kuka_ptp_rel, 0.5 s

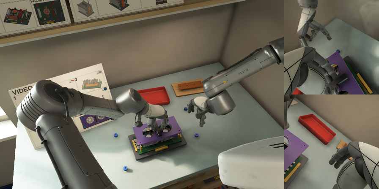R joints 106 56 -120 118 -133 49 -74, 568 -185 922, 0 0 -100, 100 1 0, 73, tips 11 6 134, 26 95 135, 7 95 135, -11 43 71. L joints 101 43 -126 98 -12 19 96, 567 5 927, 0 0 -100, -1 100 0, 10, tips 16 -37 133, 26 -64 135, 7 -64 134, -11 -46 61. Torso joints 731. Base. Camera 33 223 1734, 67 -19 -72, -31 -95 -3

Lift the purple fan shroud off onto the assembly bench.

R: PTP_REL {A1 0.00, A2 -0.02, A3 -0.02, A4 -0.08, A5 0.06, A6 -0.07, A7 -0.07}
L: PTP_REL {A1 -2.30, A2 -4.05, A3 1.67, A4 -18.38, A5 4.38, A6 14.46, A7 -4.19}
L: GRIP(0.0)
